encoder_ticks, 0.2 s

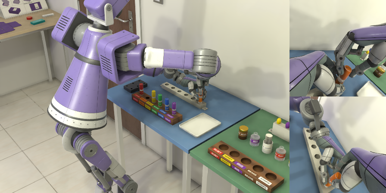R joints 115 57 -123 105 70 -25 21, 499 -194 911, 0 0 -100, 78 63 0, 11, tips 15 33 124, 23 60 125, 6 59 125, -10 43 56. L joints 68 9 -75 62 104 -21 9, 503 -189 870, -33 -78 -53, -92 39 0, 14, tips 15 -30 124, 23 -60 125, 7 -60 126, -11 -43 55. Torso joints 479. Base. Camera -742 -1316 1868, 53 68 -51, 78 -63 -3
3351,2693,644,3240,2846,1765,2285,11,15,33,124,23,60,125,6,59,125,-10,43,56,2824,2151,1191,2750,3234,1804,2151,14,15,-30,124,23,-60,125,7,-60,126,-11,-43,55,479,0,0,2048

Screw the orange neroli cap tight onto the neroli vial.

3275,2707,739,3302,2579,1619,2659,0,18,56,115,21,49,121,5,48,120,-10,42,56,2825,2151,1190,2750,3234,1805,2152,0,16,-37,122,23,-56,124,6,-54,123,-11,-43,55,479,0,0,2048
